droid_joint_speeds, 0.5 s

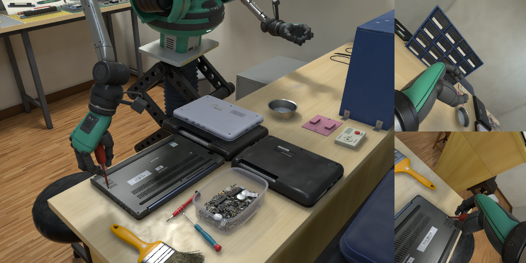R joints 16 128 -63 106 -89 42 -82, 205 -651 93, -8 23 -97, -16 -96 -22, 10, tips 16 33 124, 24 59 125, 6 57 125, -10 43 56, -22 42 51. L joints -66 59 31 137 41 22 95, 363 211 207, 37 -93 -2, -93 -36 -3, 42, tips 15 -18 124, 23 -75 126, 6 -75 125, -10 -40 66, -21 -39 60. Torso joints 228. Base. Camera 765 -1092 584, -47 72 -51, 84 54 -2

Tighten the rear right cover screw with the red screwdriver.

[-0.01, -0.02, 0.00, -0.01, -0.01, 0.00, 0.04, 0.99, 0.000, 0.002, -0.001, 0.000, 0.000, 0.000, 0.000, -0.002, 0.000, 0.000, 0.000, 0.000, 0.000, 0.000, 0.000, 0.00, 0.00, 0.00, 0.00, 0.00, 0.00, 0.00, 0.56, 0.000, 0.000, 0.000, 0.000, 0.000, 0.000, 0.000, 0.000, 0.000, 0.000, 0.000, 0.000, 0.000, 0.000, 0.000, 0.000, 0.000, 0.000, 0.000]
